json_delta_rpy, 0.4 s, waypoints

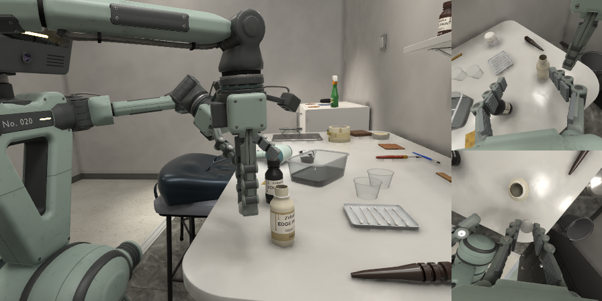R 662 -143 102, 0 0 -100, 32 -95 0, 27. L 673 -14 134, 72 -38 -57, -47 -88 -1, 92. Camera 723 -550 267, -21 95 -21, 98 21 -6

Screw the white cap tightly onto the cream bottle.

{"right": {"position": {"x": 35.9, "y": 34.2, "z": 45.2}, "rotation": {"roll": -0.4, "pitch": 0.0, "yaw": -4.4}, "grip": 0.00}, "left": {"position": {"x": -17.5, "y": -48.2, "z": -43.2}, "rotation": {"roll": -0.3, "pitch": 0.3, "yaw": 1.5}}}
